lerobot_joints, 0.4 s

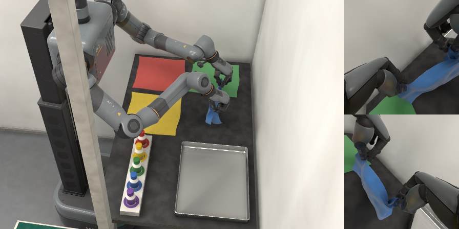R joints 42 14 -55 85 16 -69 47, 602 77 131, 0 0 -100, 94 33 0, 0, tips 17 34 123, 24 49 124, 6 43 123, -14 43 56. L joints 14 34 -22 106 19 -71 32, 596 238 135, 0 0 -100, -100 3 0, 0, tips 15 -36 124, 24 -50 125, 6 -50 124, -14 -42 56. Torso joints 742. Base. Camera 650 -1233 1492, -13 66 -74, 98 22 2
{"right_j1.pos": 42.0, "right_j2.pos": 13.9, "right_j3.pos": -54.7, "right_j4.pos": 85.3, "right_j5.pos": 16.0, "right_j6.pos": -69.3, "right_j7.pos": 47.2, "right_grip.pos": 0, "right_thumb_x.pos": 16.5, "right_thumb_y.pos": 33.9, "right_thumb_z.pos": 123.1, "right_index_x.pos": 23.6, "right_index_y.pos": 48.7, "right_index_z.pos": 124.3, "right_middle_x.pos": 5.6, "right_middle_y.pos": 43.1, "right_middle_z.pos": 122.6, "right_ring_x.pos": -13.5, "right_ring_y.pos": 42.5, "right_ring_z.pos": 56.3, "left_j1.pos": 13.9, "left_j2.pos": 34.3, "left_j3.pos": -22.2, "left_j4.pos": 106.4, "left_j5.pos": 19.4, "left_j6.pos": -71.0, "left_j7.pos": 31.6, "left_grip.pos": 0, "left_thumb_x.pos": 15.0, "left_thumb_y.pos": -36.3, "left_thumb_z.pos": 123.9, "left_index_x.pos": 23.7, "left_index_y.pos": -49.9, "left_index_z.pos": 124.7, "left_middle_x.pos": 5.6, "left_middle_y.pos": -49.8, "left_middle_z.pos": 123.7, "left_ring_x.pos": -13.5, "left_ring_y.pos": -42.4, "left_ring_z.pos": 56.1, "t1.pos": 741.6, "forward.pos": 0.0, "left.pos": 0.0, "turn_left.pos": 0.0}

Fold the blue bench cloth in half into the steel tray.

{"right_j1.pos": 43.3, "right_j2.pos": 14.4, "right_j3.pos": -53.3, "right_j4.pos": 87.7, "right_j5.pos": 17.0, "right_j6.pos": -72.7, "right_j7.pos": 47.5, "right_grip.pos": 0, "right_thumb_x.pos": 20.2, "right_thumb_y.pos": 59.3, "right_thumb_z.pos": 113.2, "right_index_x.pos": 22.5, "right_index_y.pos": 33.6, "right_index_z.pos": 117.0, "right_middle_x.pos": 5.6, "right_middle_y.pos": 34.4, "right_middle_z.pos": 116.9, "right_ring_x.pos": -13.4, "right_ring_y.pos": 42.6, "right_ring_z.pos": 56.2, "left_j1.pos": 14.6, "left_j2.pos": 35.1, "left_j3.pos": -21.0, "left_j4.pos": 109.5, "left_j5.pos": 20.7, "left_j6.pos": -74.6, "left_j7.pos": 31.6, "left_grip.pos": 0, "left_thumb_x.pos": 20.7, "left_thumb_y.pos": -65.9, "left_thumb_z.pos": 110.6, "left_index_x.pos": 22.7, "left_index_y.pos": -33.6, "left_index_z.pos": 117.6, "left_middle_x.pos": 5.6, "left_middle_y.pos": -39.1, "left_middle_z.pos": 116.8, "left_ring_x.pos": -13.4, "left_ring_y.pos": -42.1, "left_ring_z.pos": 56.9, "t1.pos": 741.7, "forward.pos": 0.0, "left.pos": 0.0, "turn_left.pos": 0.0}
